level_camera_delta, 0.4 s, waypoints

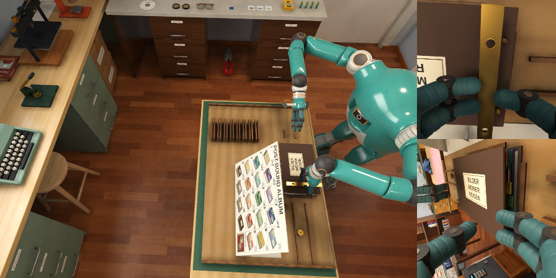R 449 1090 652, -2 51 -86, 3 86 51, 20, tips 0 -19 145, 12 18 147, -12 18 146. L 437 1113 371, 0 100 0, -5 0 -100, 12, tips 0 16 130, 12 -13 131, -12 -13 131. Base. Camera 2002, 0 88 48, 100 0 0

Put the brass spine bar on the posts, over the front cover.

R500500500500500500501t500501500i500500500m500500500 L500517501500499500488t500493496i500506497m500506497 B500500500
